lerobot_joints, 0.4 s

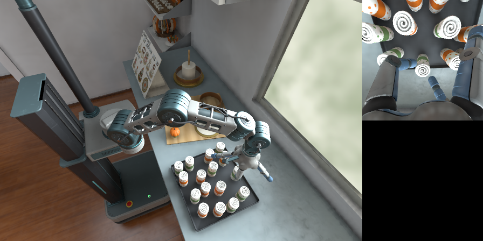R joints 70 -37 45 66 0 68 -76, 528 -424 925, 0 0 -100, 74 68 0, 48, tips 0 -33 158, 124 0 138, 0 34 157, -124 0 138. Torso joints 590. Base. Camera 178 -647 1683, 21 59 -78, 93 -36 -2
{"j1.pos": 70.2, "j2.pos": -37.4, "j3.pos": 45.5, "j4.pos": 66.4, "j5.pos": 0.4, "j6.pos": 68.2, "j7.pos": -75.9, "grip.pos": 30, "thumb_x.pos": 0.0, "thumb_y.pos": -32.9, "thumb_z.pos": 157.5, "index_x.pos": 124.0, "index_y.pos": 0.0, "index_z.pos": 138.2, "middle_x.pos": 0.0, "middle_y.pos": 34.3, "middle_z.pos": 157.3, "ring_x.pos": -124.3, "ring_y.pos": 0.0, "ring_z.pos": 137.9, "t1.pos": 590.1, "forward.pos": 0.0, "left.pos": 0.0, "turn_left.pos": 0.0}

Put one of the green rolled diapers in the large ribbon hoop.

{"j1.pos": 70.4, "j2.pos": -37.7, "j3.pos": 46.1, "j4.pos": 67.3, "j5.pos": 0.3, "j6.pos": 66.6, "j7.pos": -75.7, "grip.pos": 15, "thumb_x.pos": 0.0, "thumb_y.pos": -26.5, "thumb_z.pos": 156.7, "index_x.pos": 122.5, "index_y.pos": 0.0, "index_z.pos": 139.7, "middle_x.pos": 0.0, "middle_y.pos": 27.1, "middle_z.pos": 156.6, "ring_x.pos": -121.2, "ring_y.pos": 0.0, "ring_z.pos": 140.0, "t1.pos": 590.1, "forward.pos": 0.0, "left.pos": 0.0, "turn_left.pos": 0.0}
